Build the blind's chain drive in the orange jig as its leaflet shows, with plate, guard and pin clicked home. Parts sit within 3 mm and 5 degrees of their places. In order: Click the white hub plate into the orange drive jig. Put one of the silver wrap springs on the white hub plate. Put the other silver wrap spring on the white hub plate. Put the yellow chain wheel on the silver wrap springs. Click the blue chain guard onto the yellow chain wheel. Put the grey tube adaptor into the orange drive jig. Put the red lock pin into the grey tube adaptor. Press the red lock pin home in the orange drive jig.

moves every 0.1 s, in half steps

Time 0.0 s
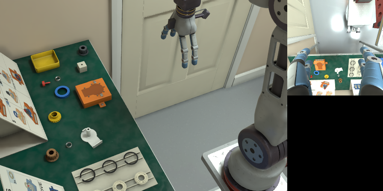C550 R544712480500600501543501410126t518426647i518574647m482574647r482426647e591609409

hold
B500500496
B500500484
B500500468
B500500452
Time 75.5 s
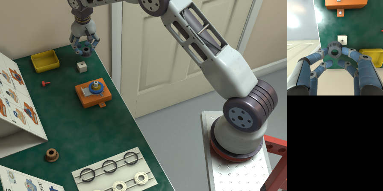C550 R458764530498600505408500462029t518477646i518523646m482515644r482486644e525655477

R541468401500564500500t500511496i500484495m500494498r500506497
R540478399499564498500t500512496i500483494m500493497r500507497
R540484396499562498500t500514495i500480493m500492497r500507497
R540498402499560498500i500481493m500496498
R536510413500554500500t500512496i500483494m500499500r500501500
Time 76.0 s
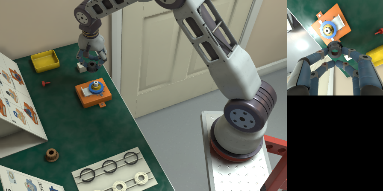C550 R469759504500600505401500517028t518478646i518522646m482507641r482493641e532638462

R526522433499540498500t500510497i500484495m500502501r500498501
R518526455499526498500i500486495m500503501r500497501
R508522478500514500500t500509497i500487496m500504501r500496501
R502514493500506500500m500503501r500497501
hold
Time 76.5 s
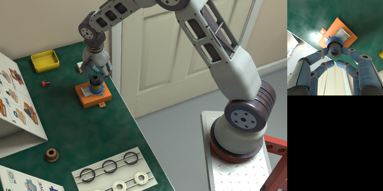C550 R473764493502600505408500538029t518477646i518522646m482511642r482490642e532636458

R500502500t500512496i500483494m500497499r500503499
Rt500513495i500481493m500495498r500505498
Rm500495498r500505498
Rt500512496i500482494m500498499r500502499
Rt500511497i500483495m500501501r500499501
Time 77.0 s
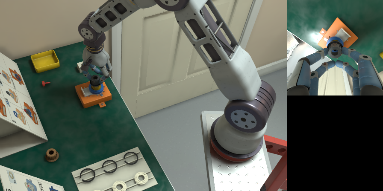C550 R473764493502600505408500538028t518478646i518522646m482507641r482493641e531636458

Rt500510497i500484495m500502501r500498501
Ri500485495m500502501r500498501
Rt500509497i500488496m500504501r500496501
R500502500t500508498i500489497m500504502
R500504500r500497502
R501506502t500510497i500486496m500499500r500501500
R501508502t500511496i500485495m500497498r500503499
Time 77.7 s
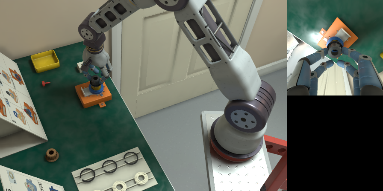C550 R473765493502600505408500538029t518477646i518522646m482512643r482488643e531637458

R500514500t500510497i500486496m500498499r500502499
R500520500t500509497i500487496m500501500r500499500
R500522500t500508498i500488496m500502501r500498501
R500522500m500502501r500497501
R500516500r500499500
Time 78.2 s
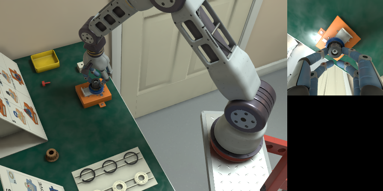C550 R473770494502600505408500538029t518477647i518522646m482512643r482489643e529639459

R500510500
hold
hold
Rt500510497i500487496m500499499r500501500
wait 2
R500502500t500505498i500493498
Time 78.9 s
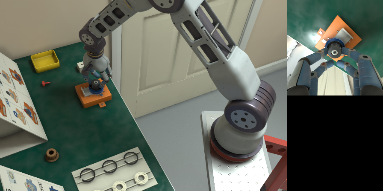C550 R473771494502600505408500538029t518477647i518522646m482511642r482489643e529639460

R500500500t500499500i500499500m500501501r500499500
Ri500501500
Rm500502501r500498500
Rt500499500i500501500m500502500r500498500
R500498500m500502500r500498500
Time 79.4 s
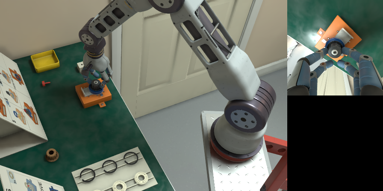C550 R473771494502600505408500538033t518475647i518524646m482513643r482487643e529639460

R500490500t500495500i500505500m500506501r500494501
R497476500t500492500i500509500m500514502r500486503
R490450500500504500500t500495500i500507500m500515503r500485503
R478426502500508500500m500512502r500488502
R457414504498518501500i500500501r500493501
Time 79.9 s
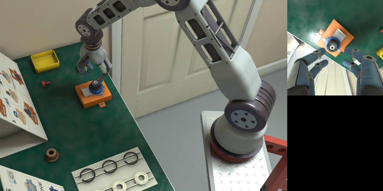C550 R470759494502600505409500542048t518468647i518532646m482529646r482471646e532636457

R430418505498528501500
R403446506498540501500
R384482508498546501500
R377518509498550501500m500501501
R378542510497550502500
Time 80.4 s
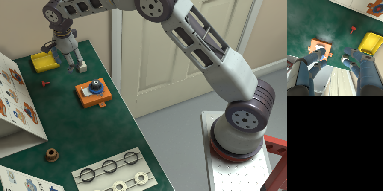C550 R443751495502600502432500573047t518468647i518531647m482531647r482469646e521646458

R382560509497550502500
R388570510500546503500
R402576509501540504500
R417578508501534504500
R441568506500526503500
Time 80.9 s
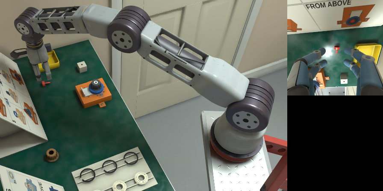C550 R417769497501600500463500593047t518468647i518531647m482531647r482469646e502679462

R461556503500516503500
R480534503500508503500
R491520502
hold
R500500500501500502500
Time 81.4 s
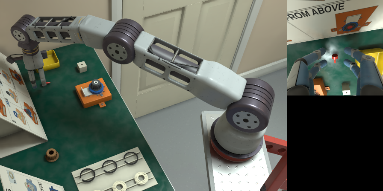C550 R414776497500600500468500595047t518468647i518531647m482531647r482469646e499692463

hold
hold
hold
R500504500t500504500i500496500m500496500r500503501
R499508498t500505500i500494500m500494500r500504501
R499516498t500505500i500494500m500494500r500505501
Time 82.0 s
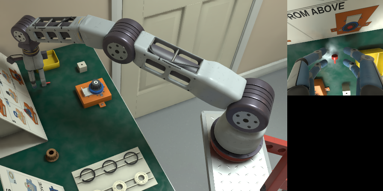C550 R414777497500600500468500595040t518471647i518528647m482528647r482471647e499691463

R500522497t500501499i500498499m500498499r500502499
R502530499t500510497i500486496m500487496r500514496
R500530500t500502500i500498500m500498500r500502500
R500524500t500503500i500494499m500494499r500506499
R500514500t500497501i500505501m500504501r500496501
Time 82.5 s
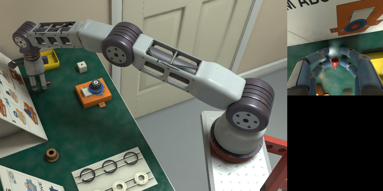C550 R414783497500600500468500595026t518477646i518520646m482520646r482479646e498695463

Ri500504501m500504501r500497501
Rm500504501
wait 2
Rt500501500i500498500m500499500r500502500
Rt500504500i500495500m500496500r500505500
Rr500505500
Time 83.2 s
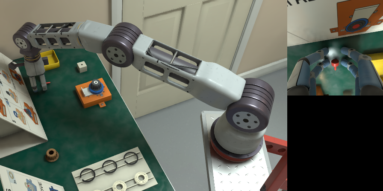C550 R414784497500600500468500595028t518477646i518522647m482522646r482478647e498695463

Rt500504500i500495500m500496500r500505500
R501500502t500504500i500495500m500496500r500505500
Ri500495500m500496500r500505500
Rt500504501i500495500m500495500r500502500
Rt500504501i500495500m500501500r500500499
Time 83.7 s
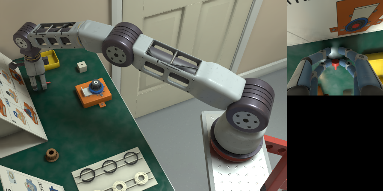C550 R414784497500600500468500595015t518483646i518514647m482518647r482483647e498695463

Rt500504500i500495500m500501500
Rt500506500i500495500
Rt500506500i500495500
Rt500505500i500495500
Rt500506500i500496500r500499500
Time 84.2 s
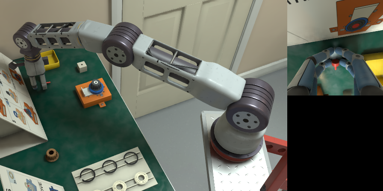C550 R414784497500600500468500595000t518492647i518507647m482519647r482483646e498695463

Rt500504498i500494497m500492498r500506498
Rt500514492i500479488m500476490r500522491
Rt500525483i500464473m500461477r500538478
Rt500531477i500457463m500454467r500546468
Rr500545468
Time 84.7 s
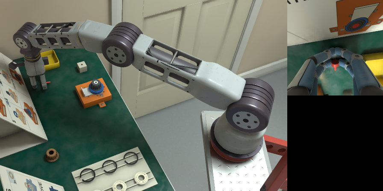C550 R414784497500600500468500595000t518496645i518505645m482515645r482485645e498695463

Rm500456469
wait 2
Rt501526481i500461468m500459472r500542472
Rt501520486i500467476m500465480r500535479
Rt500514491i500476484m500473487r500528486
Rt500508495i500485491m500482493r500519492
Rt500501498i500495497m500492497r500509497
Rt500497500i500502500m500497499r500503499
hold
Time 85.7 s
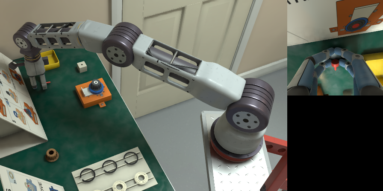C550 R414784497500600500468500595000t518492644i518505645m482517646r482484646e498695463

Rm500496499
Rt500505497i500492496m500488495r500513495
Rt500519489i500474483m500469484r500531484
Rt500529481i500462469m500456470r500545470
Rt500523485i500469476m500461476r500539476
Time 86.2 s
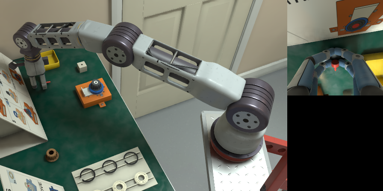C550 R414784497500600500468500595000t518494643i518504643m482515645r482485645e498695463

Rt500516490i500477484m500470484r500531483
Rt500509494i500485491m500478490r500522490
Rt500502498i500494497m500488495r500513495
Rt500495502i500505503m500498500r500503500
Rr500503499
Rt500497501i500504502
Rt500512494i500483490m500478490r500522490
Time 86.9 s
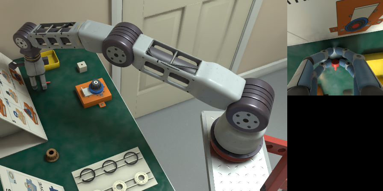C550 R414784497500600500468500595002t518489644i518508645m482517646r482484646e498695463

Rt500525485i500466475m500461477r500538477
Rt500529480i500462467m500454467r500545467
Rt500522486i500470477m500461476r500539476
Rt500515491i500478485m500469484r500531483
Rt500508495i500486492m500478490r500523490
Rt500501498i500495497m500487495r500514495
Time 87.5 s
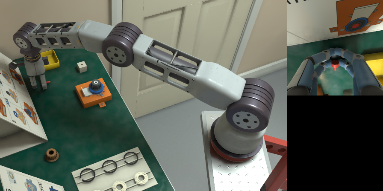C550 R414784497500600500468500595000t518493642i518504643m482515645r482484646e498695463

Rt500494501i500505502m500497499r500504499
Rt500495502i500506503m500498499r500503499
Rm500497499
Rt500512495i500484492m500478491r500522491
R502498499t500526485i500466475m500462477r500538477
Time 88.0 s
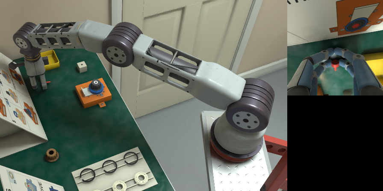C550 R414784497500600500468500595000t518493642i518504643m482515646r482485646e498695463

R503492498t500529480i500462467m500455468r500545467
R509482498t500521486i500470477m500462476r500539475
R520468497t500514491i500478485m500471484r500530484
R538454493t500507496i500487493m500490496r500510496
R558446490t500484504i500514506m500511506r500490506
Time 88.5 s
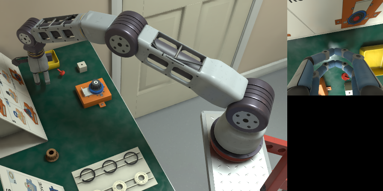C550 R420776496499600500468500595000t518493642i518504642m482505642r482494642e501684462

R572446488498500501500t500487504i500511505m500507505r500493505
R577450487495498509500t500489503m500505504r500496504
R575456489492498519500t500494501i500502501m500500501r500501501
R568462489490500529500t500497500i500499500m500497500r500504500
R562468491487500536500t500499501i500498500m500496500r500505500
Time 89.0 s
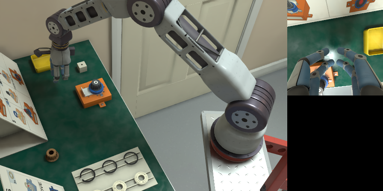C550 R438765493483598494467500594019t518478645i518513647m482510646r482491647e516653461

R556472494487500538500t500495501i500497500r500504500
R552476495487500538500i500496500m500496501r500504500
R547480495487500536500t500497500i500496500m500496500
R545482495488500533500t500498500i500495500
R542484498488500533500t500506498i500491495m500489495r500511495
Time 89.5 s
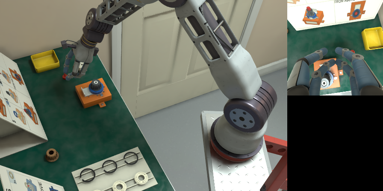C550 R450759491453587484467500594018t518473646i518507647m482507647r482494647e533638464

R540484496486498534500t500521492i500473483m500471482r500530481
R543484496486498537500t500532485i500462469m500458466r500543465
R545484495486500540500t500528485i500467472m500455461r500545460
R546488497485500542500t500520490i500477482m500461469r500539469
R546488497485500545500t500491504i500514508m500502501r500498501
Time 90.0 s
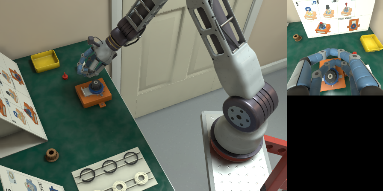C550 R461754490427563474467500594000t518485643i518494639m482505646r482496646e543635471

R544492498485500548500t500494504i500513508r500497501
R542494498485500548500
R534498498485500548500t501501501
R530502499483498549500t501503500i500501501
R526508500483498546500t500504500
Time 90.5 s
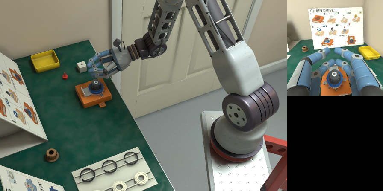C550 R470753490408524468467500594009t519481647i518506647m482507647r482492647e545646487

R521512501485500542500t500504500i500499500m500501500
R513514497489500534500t500504500r500501500
R507518499491498525500t500505500i500499500
R503514498494498515500t500505500r500502500
R502510499t500505500
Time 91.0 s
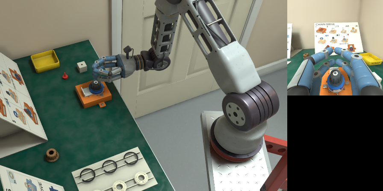C550 R473755490406500467467500594001t519489647i518505647m482509647r482493647e541662498

Rt500505500i500499500
R500502500t500505500
Ri500498499m500499499r500502499
Rt500513493i500479489m500479490r500521489
Rt500509495i500486493m500485494r500514493
Rt500503498i500494497m500494498r500506498
Rt500502499i500495498m500495498r500505498
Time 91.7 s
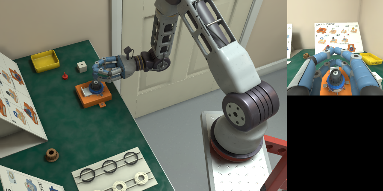C550 R473756490406500467467500594000t519492647i518505647m482507647r482495647e541663499

Rr500505498
Rr500505497
R497498500502500496500
R497494500504500489500i500495497m500495497r500505497
R494488499507500479500m500495498r500505498
R490486500511500468500i500496498m500496498
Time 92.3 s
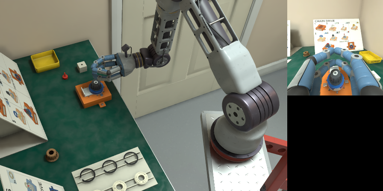C550 R472754490406510467467500594000t519492647i518505646m482507646r482495647e542658496

R486486501513500459500t500502498
R483488501515500455500r500504498
R481492502515498452500
R478494505517498451500
R475496507517500451500i500496498
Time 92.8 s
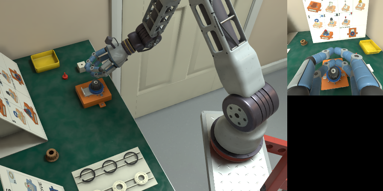C550 R467753491419551471466500594000t519492646i518505646m482507646r482495646e546639480

R472498507517500451500
R471500508517500454500
R471502508516500456500m500496498
R471504508515500458500
R471504508514500460500
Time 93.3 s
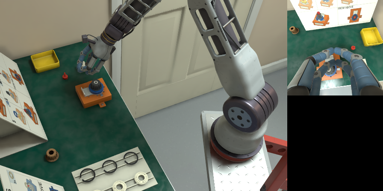C550 R460755493446582480466500594000t519492646i518504646m482507646r482495646e543632467

R473506508513502464500
R473508508513502464500
R473510508513500464500
R469510509513500462500
R466514512513500459500
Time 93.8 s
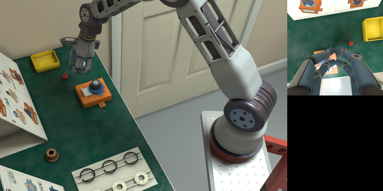C550 R453757495475596490466501594000t519492646i518504646m482507646r482495646e533637463

R461518516515500458500m500497498
R450522524514500463500
R436530533512500473500
R424542540508500484500t500502499r500503498
R423550541504500492500m500496499
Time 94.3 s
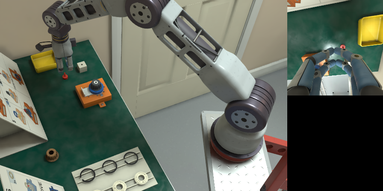C550 R438765503500600500466500594000t519491646i518504646m482508646r482495646e515657464

R436550533
R456544522
R476528511
R491516505
R498504501
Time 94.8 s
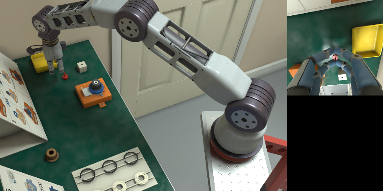C550 R430773507500600500466500594000t519491646i518504646m482507646r482494646e508673468

hold
hold
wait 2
R500510500
R502522499
R502532499
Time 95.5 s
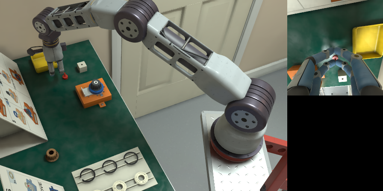C550 R430775507500600500466500594000t519491646i518504646m482507646r482494646e507674468

R502530499
R506520501
R511508504
R515498506
R517494505
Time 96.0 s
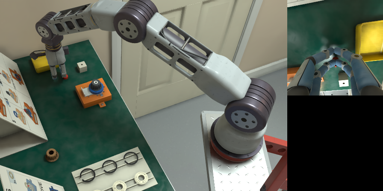C550 R432780507500600500466500594000t519491646i518504646m482506646r482495645e507675469

R518492506m500498499
R518496506i500497498m500499499r500502499
R518500506
R518500506r500501499
R519502508i500497499m500499499
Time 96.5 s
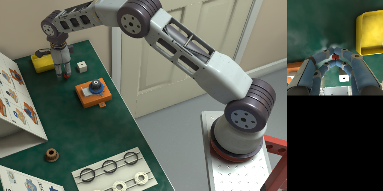C550 R437779509500600500466500594000t519491646i518504646m482508646r482495645e510671470

R518504506t500497501i500503501m500506501r500494501
R514506504t500500501i500502501m500502501r500496501
R510504503r500498501
R507504502t500503500
Rt500504500i500499500m500498500r500501501
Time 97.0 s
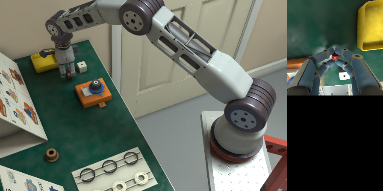C550 R440780510500600500466500594000t519491647i518507647m482510647r482491646e511669471

Rm500497500r500502500
Ri500500499m500497500r500503500
Rt500497500i500503500m500501500r500498500
R497496500t500494500i500506500m500505500r500494500
R494492499t500491500i500508500m500509500r500491500
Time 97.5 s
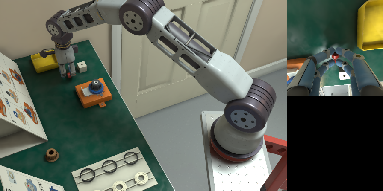C550 R440780510500600500466500594003t519490647i518510647m482510647r482491647e511669471

R490486497t500490500i500510500m500510500r500489500
R489484496t500489500i500511500m500511500r500489500
R489484496i500509500m500508500r500492500
R490488497r500495500
hold
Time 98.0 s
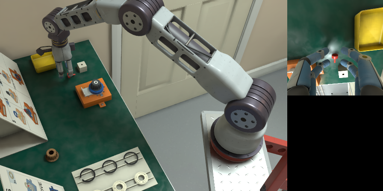C550 R438776510500600500466500594030t519477647i518523647m482523647r482477647e511669470

Rm500501500
hold
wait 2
R500506500500502500500
R500512500500506500500
R500526500500506500500
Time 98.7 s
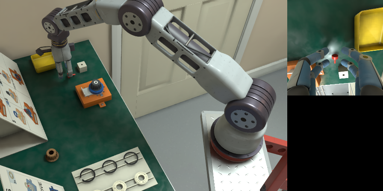C550 R438777509500600500468500595031t519477647i518524647m482524647r482476647e510670470

R500538500500506500500
R500536500
R500522500
R500510500
hold
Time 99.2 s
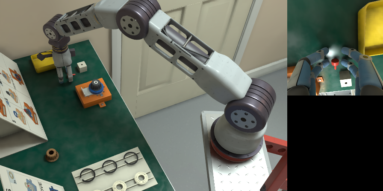C550 R438784510500600500470500596031t519477647i518524647m482524647r482476647e509673471

hold
R499500498t500503500i500498500m500498500r500502500
R496500498t500506500i500495500m500495500r500505500
Rt500506500i500495500r500505500
Rt500506500i500495500m500495500r500505500
